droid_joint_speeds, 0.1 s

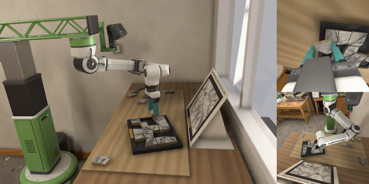R joints -52 76 89 117 -78 -98 -96, 701 -46 77, 0 0 -100, 53 -85 0, 56. Torso joints 435. Base. Camera 809 -1149 605, -16 92 -35, 99 14 -7

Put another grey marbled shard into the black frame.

[0.22, -0.04, 0.00, 0.10, 0.04, -0.01, 0.02, 0.51, 0.000, 0.000, 0.000, 0.00]
